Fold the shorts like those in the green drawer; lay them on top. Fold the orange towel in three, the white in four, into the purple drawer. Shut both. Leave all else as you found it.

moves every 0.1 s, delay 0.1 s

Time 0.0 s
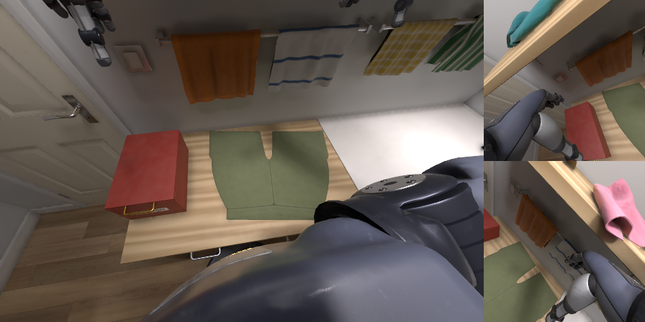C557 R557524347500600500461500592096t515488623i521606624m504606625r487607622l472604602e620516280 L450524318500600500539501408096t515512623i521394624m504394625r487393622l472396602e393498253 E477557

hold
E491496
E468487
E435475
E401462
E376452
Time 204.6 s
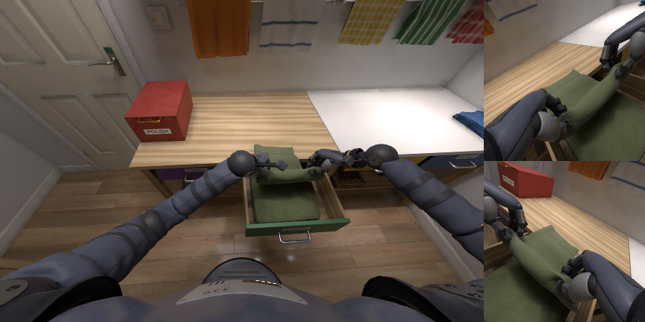C552 R568632338470595492464497593002t518543622i521561626m504558625r487555622l473555609e627588249 L523632335528596494474502403003t517456621i521438626m504440625r487445622l473444609e435619284 E500552

R501516487499500500500 L501516488499500500500
R502515487498500500500 L501516488499500500500
R502516487 L501516487499500500500
R502516488 L501516487499500500500e496505491
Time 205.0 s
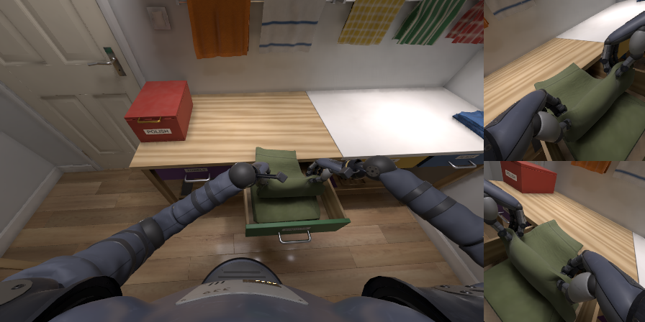C552 R569639333470595490465499593002t518543622i521561626m504558625r487555622l473555609e628587245 L523640330528596493474501403003t517456621i521438626m504440625r487445622l473444609e434622279 E500552

R501516487499500499500 L501516487499500500500e496504492
R502516487498500499500 L501516486498500500500
R502517486498500500500 L501516486498500500500
R501517486498500500500 L501517486497500500500
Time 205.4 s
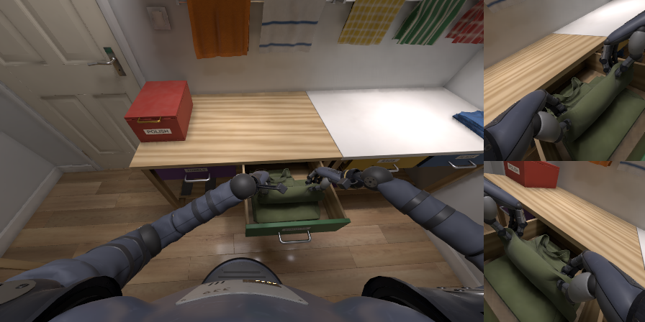C552 R569646327471595488464501593002t518543622i521561626m504558625r487555622l473555609e629586242 L524646324528596491474499403003t517456621i521438626m504440625r487445622l473444609e432624275 E500552

R501517486497500500500 L501518486497500500500
R501517486496500500500 L501518486497500500500
R501518486497500500500 L501518486497500500500
R501517486497500500500 L500516487497500500500
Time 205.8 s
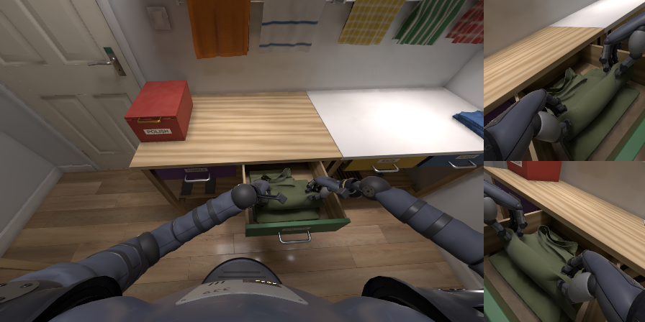C552 R570654321470594484465505593002t518543622i521561626m504558625r487555622l473555609e629586239 L524654318528595487474495404003t517456621i521438626m504440625r487445622l473444609e431626270 E500552

R501510491 L500510491
hold
hold
Lm500511495
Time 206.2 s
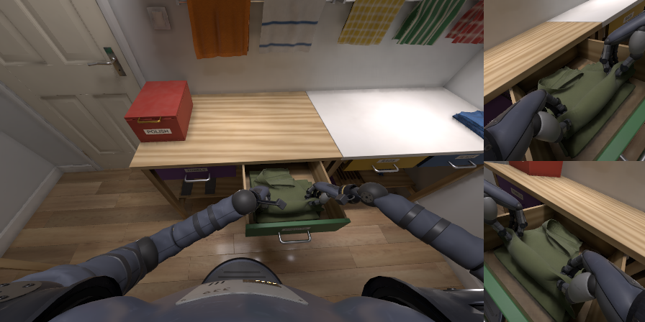C552 R570658318470594482465507593002t518543622i521561626m504558625r487555622l473555609e629586238 L524658315528595485474493404003t517456621i521438626m504440625r487445622l473444609e431627267 E500552

hold
hold
Ll500501500
hold
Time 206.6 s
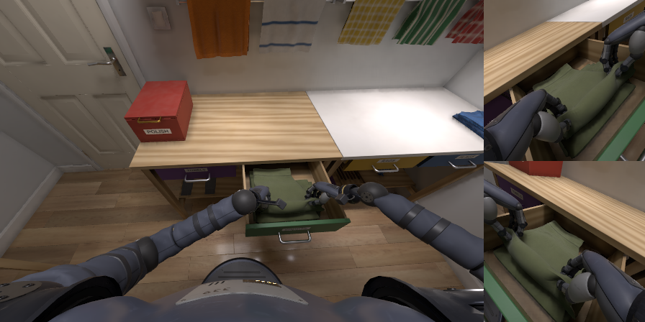C552 R570658318470594482465507593002t518543622i521561626m504558625r487555622l473555609e629586238 L524658315528595485474493404003t517456621i521438626m503440625r487445622l472445609e431627267 E500552

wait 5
R499503497 L499503496
R498506494 L499506493
R498507492501500500500 L498507492501500500500
R499507492 L498507493
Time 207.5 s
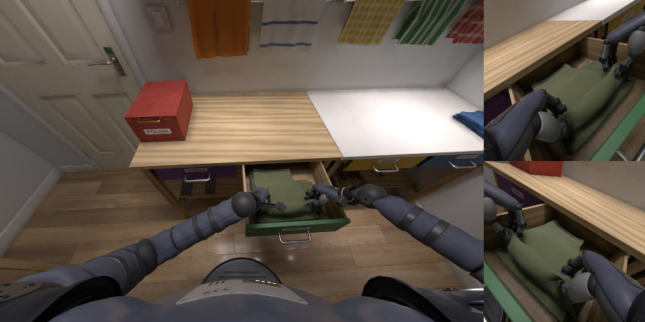C552 R570659317470594482465506593002t518543622i521561626m504558625r487555622l473555609e629587237 L524659314528595485474493404003t517456622i521438626m503440625r487445622l472445609e431628266 E500552

R499507492501499500500 L498507493501500500500
R498508492501499500500 L498508492
R498507492502500500500 L498508492501500500500
R499507492 L498507492502500500500
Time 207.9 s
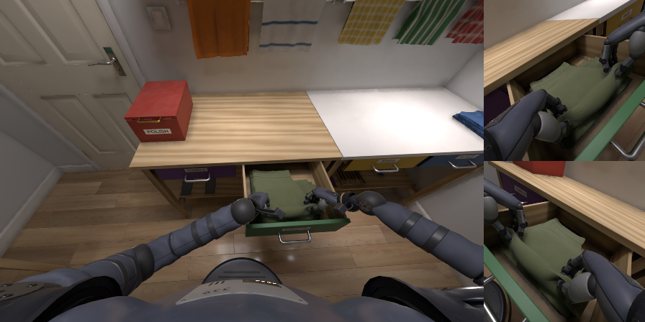C552 R569663313471594484464504593002t518543622i521561626m504558625r487555622l473555609e629586235 L523663310528595487474494404003t517456622i521438626m503440625r487445622l472445609e429629263 E500552

R499507492502500500500 L499507492502500500500
R499507492502500500500 L499507492502500500500
R499505495 L499505495
hold
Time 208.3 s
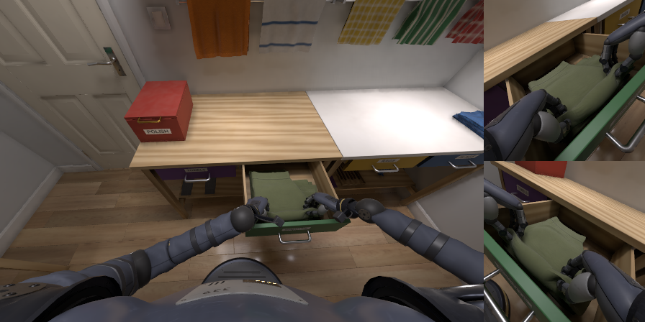C552 R569665310470595487464502593002t518543622i521561626m504558625r487555622l473555609e629586233 L523665308528595490473498404003t517456622i521438626m503440625r487445622l472445609e428630259 E500552

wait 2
Rt501525487i499479492m500492497 Lt501480491i499519494m501509497
R500500500t499513495i499486496m500495499r501501500l500502500 Lt500487495i500515496m501507498
Rt497496501i499497499m500501500r501506500l500507500 L500500501t500489496i500514496m501506498l500499500
R500500501t496490502i498501499m500503500r501507500 Lt499497498i500508497m501503498r500498500l500496500e499499504
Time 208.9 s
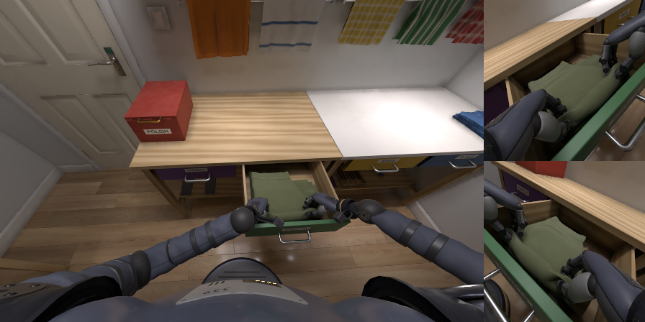C552 R569666310471595487464502593003t519542623i523561626m504558625r487555622l473556609e629586233 L523666308528595490473498404003t517458622i521438626m504440626r487445622l472445609e428630259 E500552

Rt496490501m500504500l500506500 Lt498506501i499502499m500499499r500494500l500494500
Rt497491501 L499500501t497509502i500500499m500498500r501493500l500493500
Rt497494500m500501500l500502500 Lt497508502m500498500l500495500
Lt498506501i500499500l500497500
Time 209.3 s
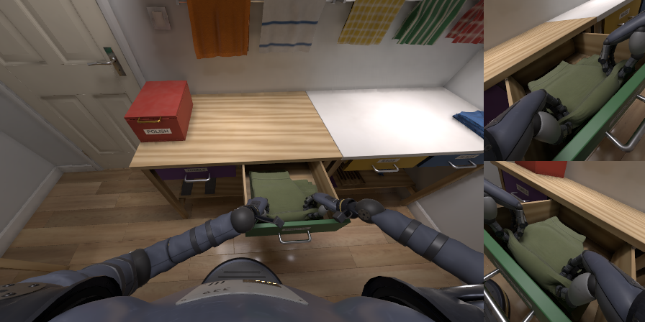C552 R569666311471595487464502593015t515531624i521561625m504562625r488562622l473563609e629586233 L523665308528595490473497404010t516464624i521439626m504439625r487440622l472439609e427629260 E500552

Rt499495500i500504500m500503500r500504500l500504500 Lt498508500i500495500m500496500r500496500l500495500
R500499501 Lt499507500i500496500
Li500497500
Rt501501500 Lt501499500
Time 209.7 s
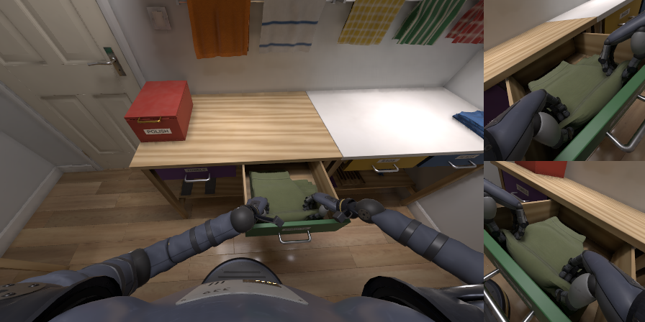C552 R569665311471595487464502593023t514526624i521564625m504564625r488565622l473566609e629586233 L523665308528595490474497404023t514473625i521436625m504436625r488436622l472434609e427629260 E500552

Rt501499500i500504500m500504500r500504500l500504500 L500499501t501501500i500496500m500496500r500496500l500496500
R500500501t501500500 Lt501500500
hold
hold
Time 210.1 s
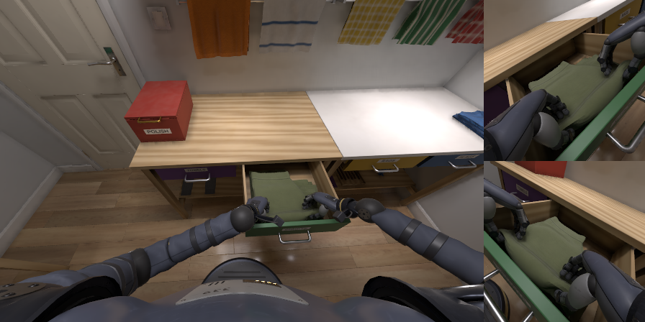C552 R569665311471595487464502593029t515525624i521568625m504568625r488569622l473571609e629587233 L523665308528595490474497404028t515475625i521432625m504432625r488432622l472429609e427629260 E500552

R499499500t500497500i500503500m500504500r500503500l500504500 Lt500504500i500496500m500496500r500496500l500496500
L500499501
R500499501t500497500
hold
R500497500 L500497500
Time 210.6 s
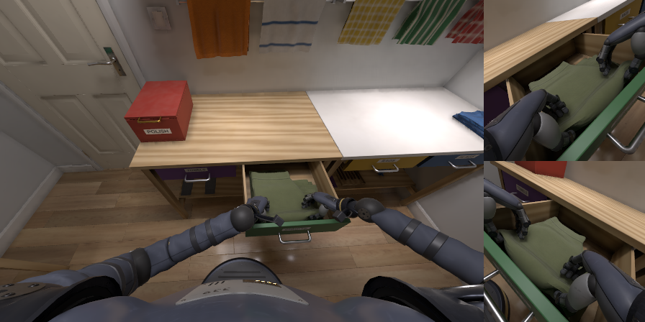C552 R569665311471595487464502593035t515522624i521571625m504572625r488572622l473574609e629587233 L523665309528595490474497404036t515478625i521428625m504428625r488428622l472426609e427629260 E500552

R500492500501500500500 L500492500501500500500
R500488500 L500488500
R500486500502500500500 L500486500502500500500
R500482500503500500500 L500482500503500500500
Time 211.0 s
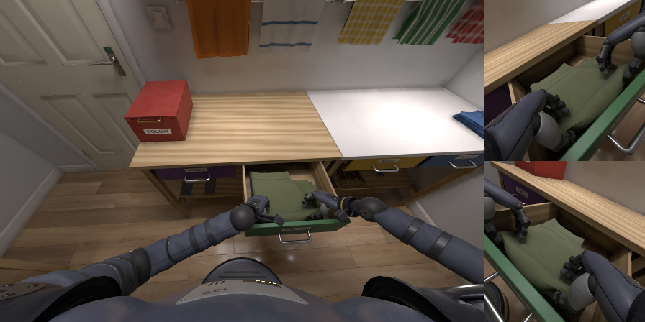C552 R569662311471595488464501593036t515521624i521572625m504572625r488572622l473575609e630584233 L523662309528595490474498404036t515479625i521428625m504428625r488428622l472425609e427629261 E500552

R500474498504500500500 L500474498504500500500
R500468497505500500500 L500468497505500501500
R500467497506500500500 L500467497506500501500e504498506
R500471497506500501500 L500471497506500500500e503498507
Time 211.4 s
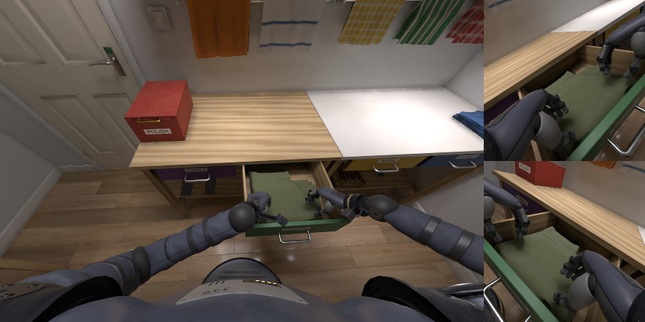C552 R569652311471595493464496593036t515522624i521572625m504572625r488572622l473575609e634574233 L523652308528596496474504404036t515479625i521428625m504428625r488428622l472425609e428629262 E500552

R500479498504500501500 L500479498504500500500
R501484499503501500500e505461518 L500484498503500500500
R499485499503500500500e502459524 L501486499503500500500
R498486498502499501500e500465518 L500487499e502499501
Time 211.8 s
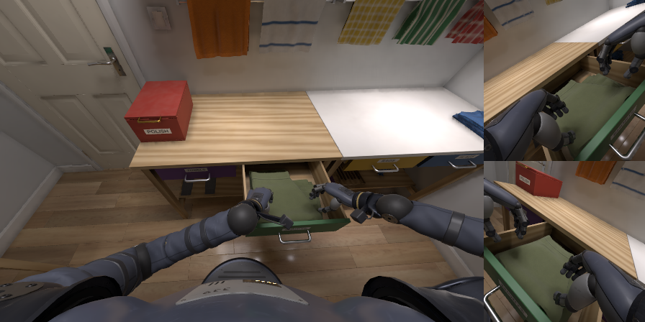C552 R569642311471596500465489593036t515522624i521572625m504572625r488572622l473575609e637558237 L523642307528596503474510404036t515479625i521428625m504427625r488428622l472425609e430629264 E500552

R499491498501500501500e499482507 L500492499501500500500e503501503
Re500493501 L500496499
hold
hold
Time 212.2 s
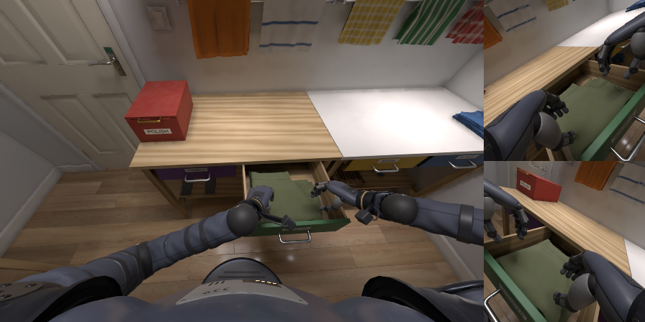C552 R569638310470595502464487592036t515522624i521572625m504572625r488572622l473575609e637548241 L523638307528596505474513404036t515479625i521428625m504427625r488428622l472425609e431628265 E500552

hold
L484500502505498503500t500501500i500499500m500499500r500499500l500499500
L468499504510496505500t500502500i500498500m500498500r500498500l500498500
L460499505512494506500r500498500
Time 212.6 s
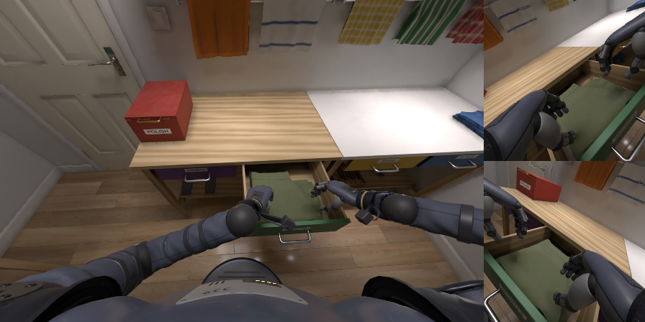C552 R569638310470595502464487592036t515522624i521572625m504572625r488572622l473575609e637548241 L521638308526596508475515404037t515479625i521427625m504427625r488427622l472425609e429628264 E500552

L460499506512494506500t500502500i500498500m500498500r500497500l500498500
L461499506512494506500r500498500e468492491
L462499506512495506500t500502500i500498500m500498500r500498500l500498500e467490491
L462501506512495506500e468490488
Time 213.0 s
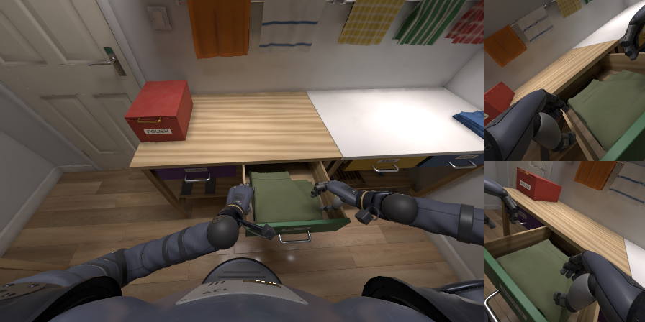C552 R569638310470595502464487592036t515522624i521572625m504572625r488572622l473575609e637548241 L503637311517595527481530406041t515481625i521425625m504425625r488424622l472423609e415626260 E500552

L462504507512494505500t500502500r500499500l500498500e468489486
L462507509512494503500r500499500
L463511511513495501500i500499500m500499500r500499500
L463515513513495500500t500501500r500499500
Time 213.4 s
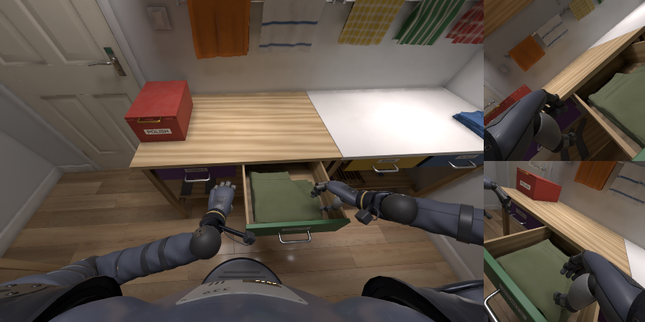C552 R569638310470595502464487592036t515522624i521572625m504572625r488572622l473575609e637548241 L487639315508589544486545412044t515483625i521424625m504424625r488423622l472421609e401621254 E500552

L463516514514494499500t500501500i500499500m500499500r500499500l500499500e475485486
L464516515514494499500
L464517515513495499500t500501500i500499500m500499500r500499500l500498500
L465518516512495499500t500501500r500499500
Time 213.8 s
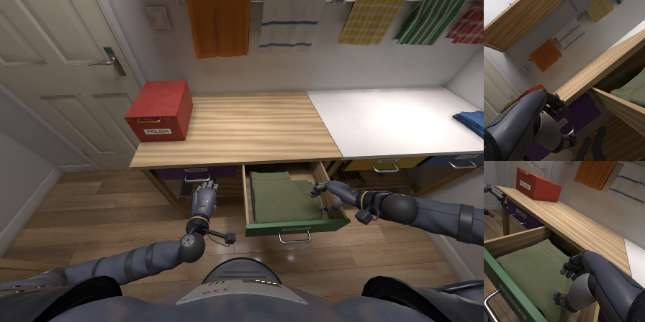C552 R569638310470595502464487593036t515522624i521572625m504572625r488572622l473575609e637548241 L471645322505578562493562422046t515484625i521423625m504423626r488422622l472420609e390615248 E500552

L467519517512495499500
L471521518510496500500
L475523520508496500500e502501505
L478524522507497500500e505503509
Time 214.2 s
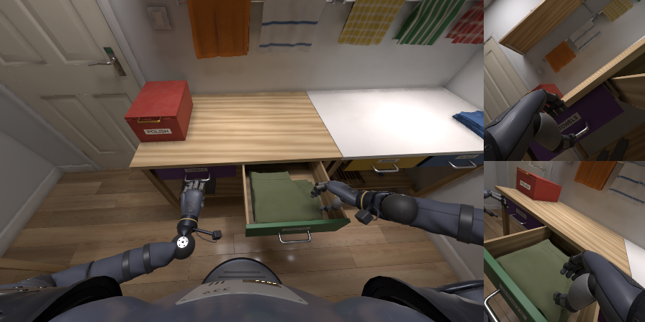C552 R569638310470595502464487592036t515522624i521572625m504572625r488572622l473575609e637548241 L457653329501567574499574433047t515484625i521422625m504422626r488421622l472419609e387612245 E500552

L479526522506497500500
L479526522505497500500
L480524521505498500500
L488515513503499500500
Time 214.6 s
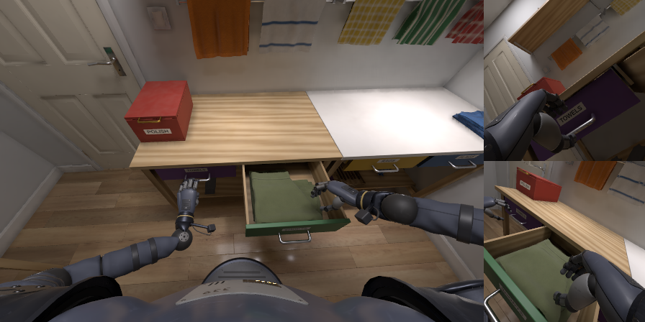C552 R569638310470595502464487593036t515522624i521572625m504572625r488572622l473575609e637548241 L449662338498560580501580440047t515484625i521422625m504422626r488421622l472419609e390615248 E500552

L496505504501499500500
hold
hold
L500504507t500498500m500501500r500502500l501502500
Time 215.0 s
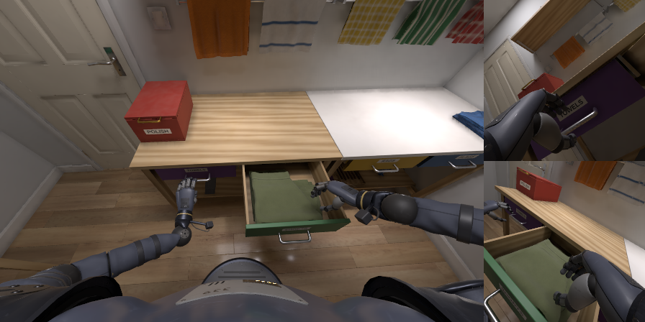C552 R569638310470595502464487592036t515522624i521572625m504572625r488572622l473575609e637548241 L445667343497557582502582443047t515484625i521422625m504422626r488421622l472419609e392616250 E500552

L499509514t501493499i499503499m500502499r500504500l501504500
L499511517t500497500i500503500m500504500l500502500
L500510516t500494499i500504500m500502500r500504500l500505500
L499510516t501485497i500508499m500505499
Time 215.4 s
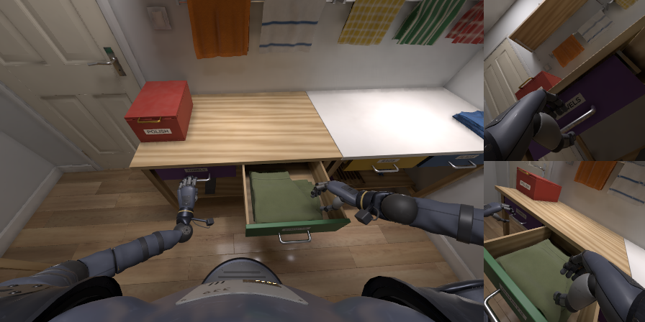C552 R569638310470595502464487593036t515522624i521572625m504572625r488572622l473575609e637548241 L445669346497557582502582443043t515481624i521424625m504423625r488424622l473421609e395617252 E500552

L499510515t500501500i500501500m500501500r500503500l500504500
L499508512t500496500i500503500m500503500
L500505508t499505502m500502501r500502500l500502500
L500503507t500499500i500501500m500501500
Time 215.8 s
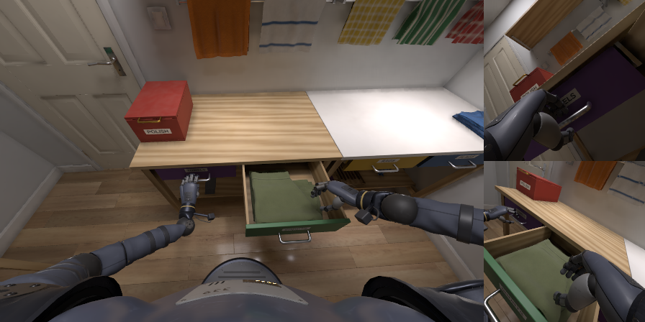C552 R569638310470595502464487593036t515522624i521572625m504572625r488572622l473575609e637548241 L444674354497558582502582443033t515475624i521428625m504427625r488428622l472426609e399619256 E500552

L500504506t501491498i500505499m500502499
Lt500501500i500500501m500501500
hold
Li500498501
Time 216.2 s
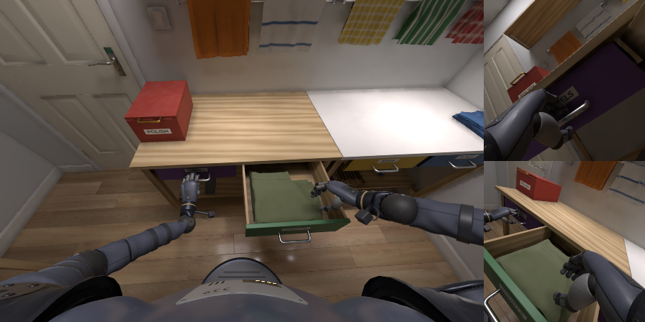C552 R569638310470595502464487592036t515522624i521572625m504572625r488572622l473575609e637548241 L444676356497557582502582443025t516470623i521432625m504429625r488429622l472427609e400620258 E500552

Lt500498501i500505500m500505500r500505500l500505500
Lt500496500
Lt500499500i500502500m500502500r500505500
Lt500494499i500504499m500502500
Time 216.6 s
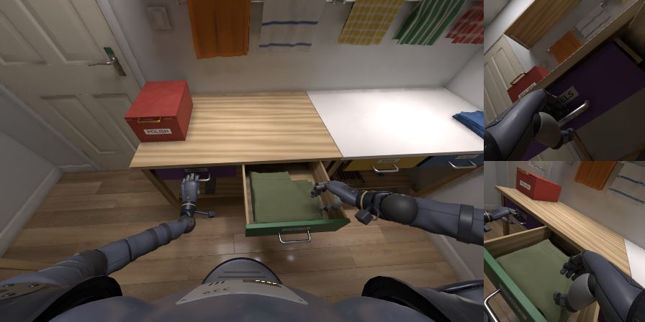C552 R569638310470595502464487592036t515522624i521572625m504572625r488572622l473575609e637548241 L444675356497558582502582443025t515473625i521434626m504433625r488432622l472431609e400620258 E500552

Lt500497500i500505500m500503500r500503500l500504500
Lt500496500i500506500m500505500r500505500l500505500
Lt500497500m500505500r500505500l500505500
Lt500496499i500503499m500501499
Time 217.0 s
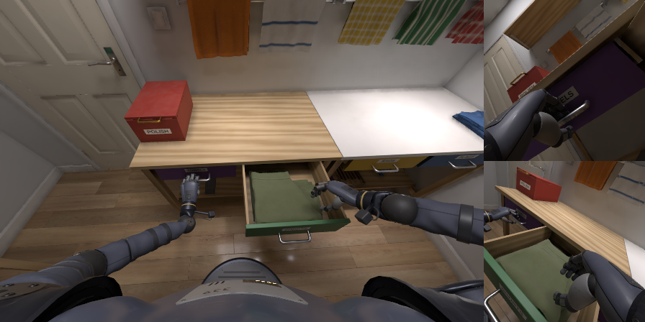C552 R569638310470595502464487592036t515522624i521572625m504572625r488572622l473575609e637548241 L444675356497558582502582443017t515469624i521438626m504436625r488436622l472435609e400620258 E500552

Lt501485495i499508497m500504498
Lt500499500i500502500m500501500
Lt501493498i500505499m500503500r500505500l500505500
Lt501489496i500508497m500504499
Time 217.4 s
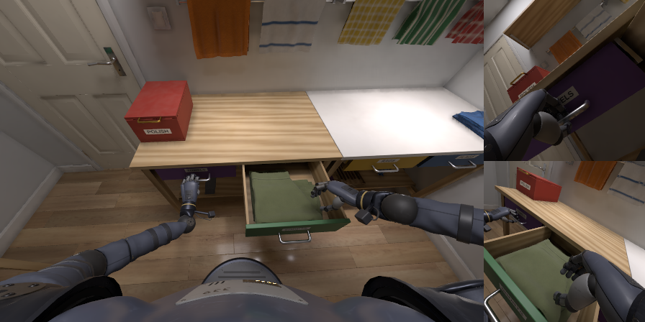C552 R569638310470595502464487592036t515522624i521572625m504572625r488572622l473575609e637548241 L444676356497558582502582442006t516462622i521443625m504440624r488440622l472438609e400620258 E500552

Lt503477490i499514494m500506497
Lt503474487i499515493m500507497r501506498
Lt503474487i499516493m501506498r501507497l501503499
Li499516493m501506498l501504499
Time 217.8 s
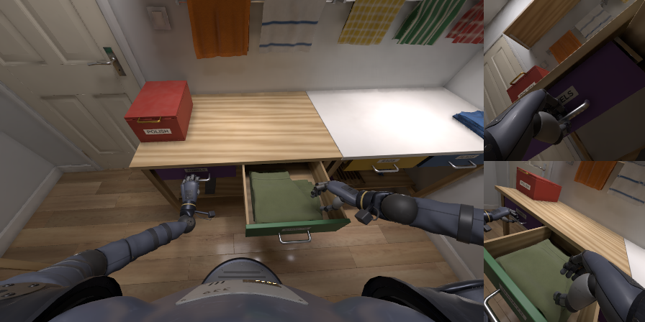C552 R569638310470595502464487593036t515522624i521572625m504572625r488572622l473575609e637548241 L444676356497558582502582442001t516459622i521445624m504443623r487443622l472442610e401620258 E500552

Lt503475487i499516493
Lt503474487i498516493m500505498r500505498
Lt503473486i498516493m500505498
hold
hold
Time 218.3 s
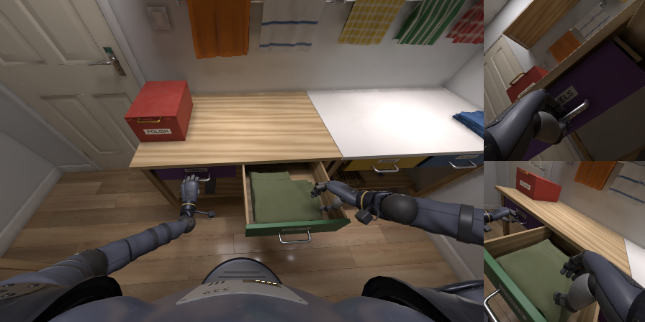C552 R569638310470595502464487593036t515522624i521572625m504572625r488572622l473575609e637548241 L444676356497558582501582442000t515459622i517446624m504446623r487444622l472442609e401620258 E500552

Li503517493r501505498
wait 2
L500498495
L500498492
L500498489
L501498486
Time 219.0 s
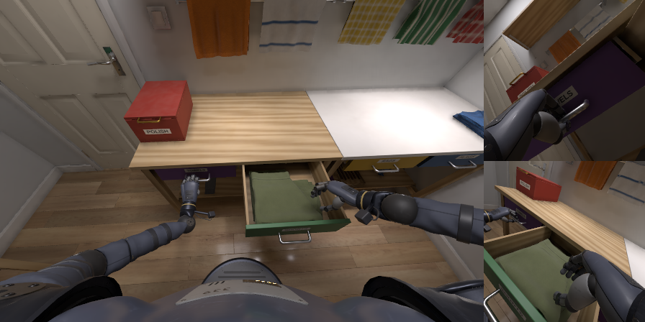C552 R569638310470595502464487593036t515522624i521572625m504572625r488572622l473575609e637548240 L444676355497558582501582442000t515459622i517446624m504446624r488444622l472442609e400620257 E500552

L501498482i503519492m500505498l501504499
L501498479
L501498477
L501499476
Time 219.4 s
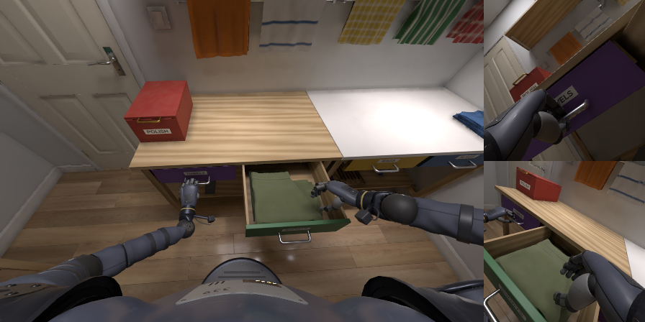C552 R569638310470595502464487593036t515522624i521572625m504572625r488572622l473575609e637548240 L444676350497558582501582442000t515459622i518446625m504446624r488444622l472442609e399620255 E500552

L501499475e493498490
L501498477
L501498483
hold
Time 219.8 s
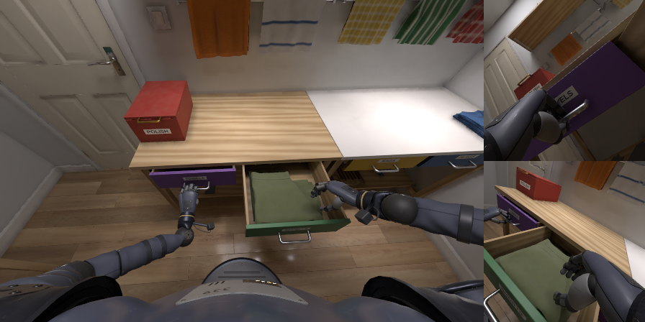C552 R569638310470595502464487593036t515522624i521572625m504572625r488572622l473575609e637548240 L445676343497558582501582442000t516459622i518446625m504446624r488444622l472442609e396619251 E500552

hold
hold
L501499482
L501499469t502473486l500504499
L502499461
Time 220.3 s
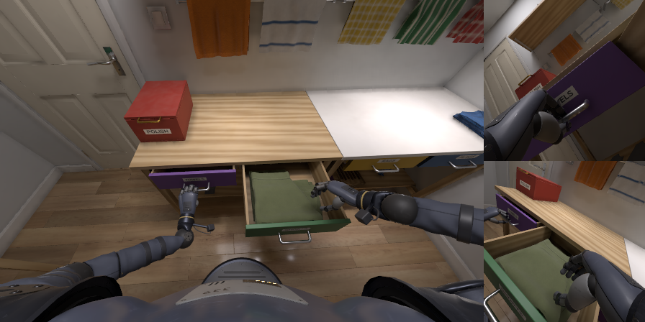C552 R569638310470595502464487593036t515522624i521572625m504572625r488572622l473575609e637548240 L445676341497558582502582442000t516459622i518446625m504446624r488444622l472442610e396619250 E500552

L502499461
L501499462
L501499463
L501499463
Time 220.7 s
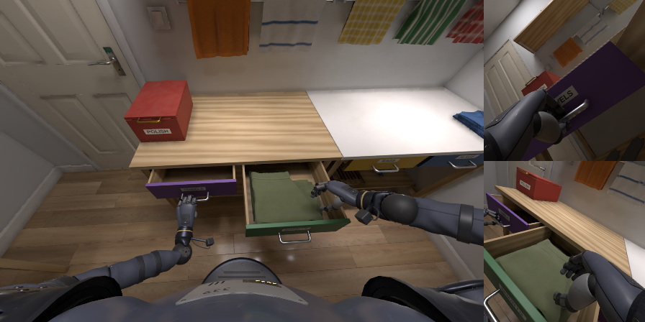C552 R569638310470595502464487593036t515522624i521572625m504572625r488572622l473575609e637548241 L445676328497558582501582442000t515459622i518446625m504446624r488444622l471443610e393618243 E500552

L501499462
L501499462
L501499462
L500499462e496496486
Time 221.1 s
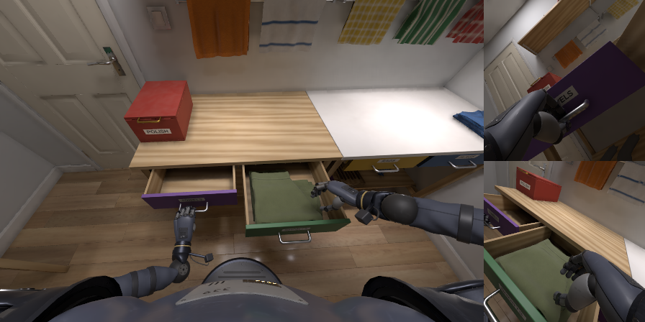C552 R569638310470595502464487593036t515522624i521572625m504572625r488572622l473575609e637548241 L446676315497558582501582442000t515459622i518446625m504446624r488444622l471442610e391617236 E500552

L500499462e496496487
L500499462
L500499462t502474487i501519491m500505497
L500499462
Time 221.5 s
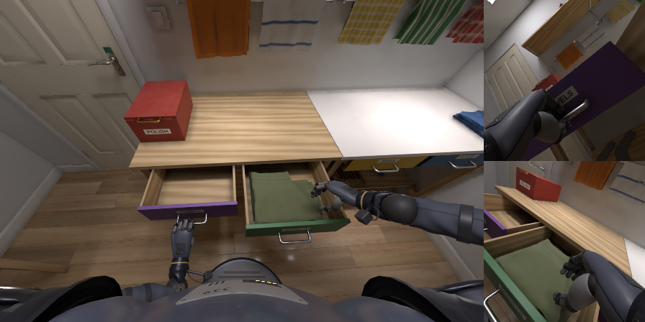C552 R569638310470595502464487593036t515522624i521572625m504572625r488572622l473575609e637548240 L447676302497558582501582443000t515459622i518446625m504446624r488444622l471442610e390616231 E500552

L500499463t501474487i500518491r500506497
L501499469i497514494
L501499475i496512495l498504499
L500499478
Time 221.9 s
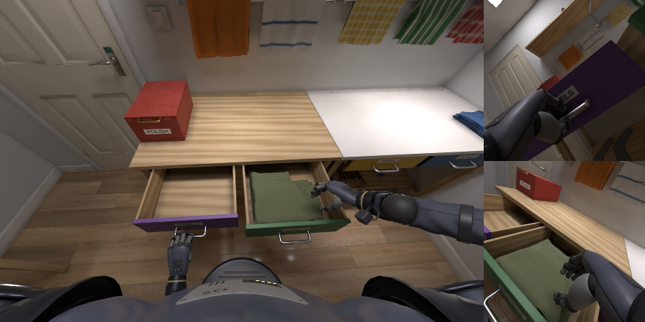C552 R569638310470595502464487593036t515522624i521572625m504572625r488572622l473575609e637548241 L447676290497558582502582443000t517459622i524447625m504447623r487445622l473443609e390615226 E500552

L500499479i498515493
L500498479
L500498480
L499498485
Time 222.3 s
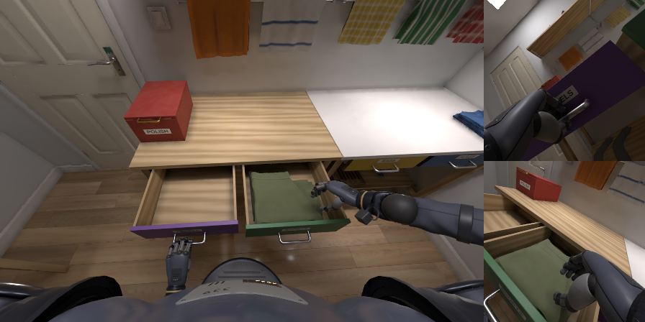C552 R569638310470595502464487593036t515522624i521572625m504572625r488572622l473575609e637548240 L447676284497558582501582442000t516458622i523446625m504446624r487445622l472442609e390615223 E500552

L499499490
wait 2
Lt500487495i498507497m500502499r501503499l500502500
Lt500501500i500501500m500501500r500501500l500501500
Lt500502500i500499500m500498500r500498500l500499500
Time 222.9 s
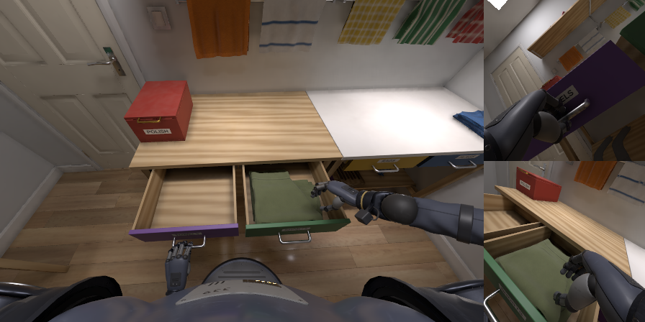C552 R569638310470595502464487593036t515522624i521572625m504572625r488572622l473575609e637548241 L447676281497558582501582443000t516458622i523446625m504446624r487445622l472442610e390615222 E500552

L499499495t500503500i501498500m500498500r500497499l500499499
Lt500503500i500497499m500497499r500496500l499497500
L500499496m500498499r500498499l499496500
hold
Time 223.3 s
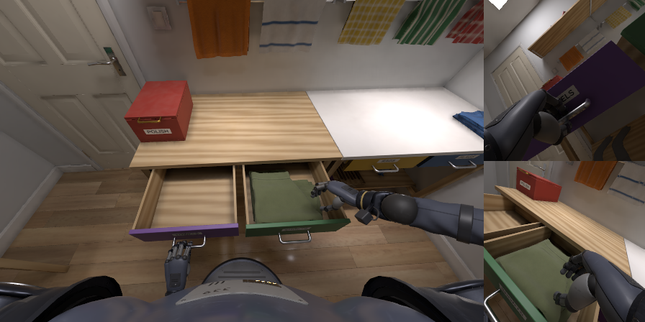C552 R569638310470595502464487593036t515522624i521572625m504572625r488572622l473575609e637548241 L447676281497558582502582442006t516462622i524441626m503442625r487440622l473440609e390614222 E500552

hold
Lt499506501i499495500m500496499r500494499l500494499
Lt499507502i498494500m501494500r501494499
Lt499507502i498493500m501493500l500496500
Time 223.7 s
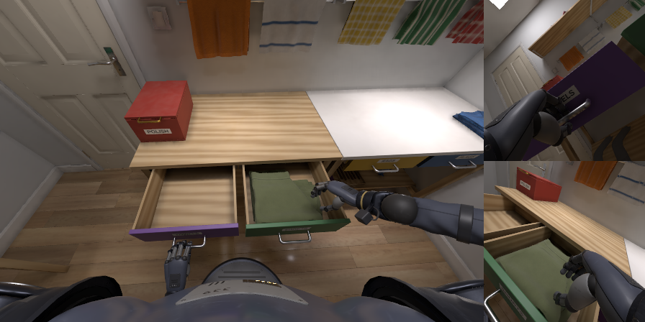C552 R569638310470595502464487593036t515522624i521572625m504572625r488572622l473575609e637548241 L447676281497558582502582442010t516464623i523439625m503439624r486437622l472436609e390614222 E500552

Li499498500m501496501r501499500
Lt499506500i499497500m500496501r500497501l500496500
L500500501
Ll500497500
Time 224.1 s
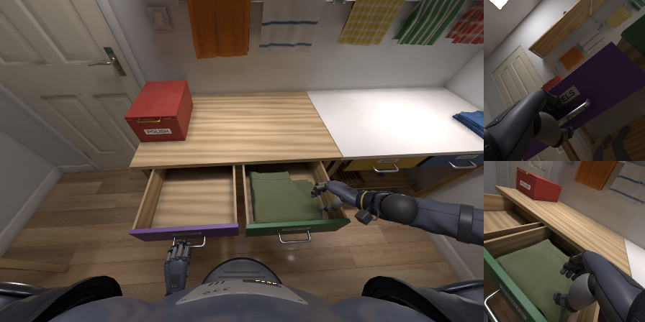C552 R569638310470595502464487592036t515522624i521572625m504572625r488572622l473575609e637548241 L447676280497558582502582443024t515471625i521433625m504432625r487432621l473431609e390614222 E500552

Lt500502500
Lt500505500i500496500m500496500r500496500l500496500
hold
hold
